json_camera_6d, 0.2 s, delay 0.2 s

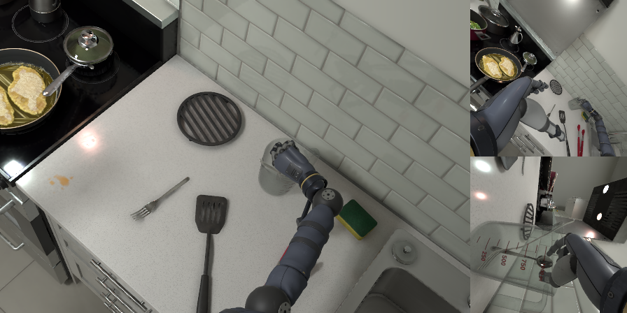R 141 -18 1486, 10 -51 85, -91 -40 -13, 22, tips 15 21 124, 15 73 126, 7 45 62, -10 43 56, -22 42 51. L -515 -34 1080, 92 24 32, 6 71 -70, 96, tips 15 12 123, 21 -106 124, 4 -106 125, -13 -107 122, -28 -104 102. Camera 2300, 12 -51 -85
{"right": {"position": [0.141, -0.018, 1.486], "rotation": [-0.402, 0.763, 0.507, -0.910, -0.396, -0.126], "gripper": 0.022, "thumb": [0.015, 0.021, 0.124], "index": [0.015, 0.073, 0.126], "middle": [0.007, 0.045, 0.062], "ring": [-0.010, 0.043, 0.056], "little": [-0.022, 0.042, 0.051]}, "left": {"position": [-0.515, -0.034, 1.080], "rotation": [0.398, -0.664, -0.633, 0.059, 0.707, -0.704], "gripper": 0.096, "thumb": [0.015, 0.012, 0.123], "index": [0.021, -0.106, 0.124], "middle": [0.004, -0.106, 0.125], "ring": [-0.013, -0.107, 0.122], "little": [-0.028, -0.104, 0.102]}}

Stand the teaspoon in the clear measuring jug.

{"right": {"position": [0.144, -0.029, 1.446], "rotation": [-0.401, 0.758, 0.514, -0.910, -0.395, -0.127], "gripper": 0.021, "thumb": [0.015, 0.022, 0.124], "index": [0.015, 0.071, 0.125], "middle": [0.007, 0.044, 0.067], "ring": [-0.010, 0.043, 0.059], "little": [-0.021, 0.040, 0.053]}, "left": {"position": [-0.514, -0.034, 1.080], "rotation": [0.397, -0.664, -0.634, 0.059, 0.708, -0.704], "gripper": 0.096, "thumb": [0.015, 0.012, 0.123], "index": [0.021, -0.106, 0.124], "middle": [0.004, -0.106, 0.125], "ring": [-0.013, -0.107, 0.122], "little": [-0.028, -0.104, 0.102]}}
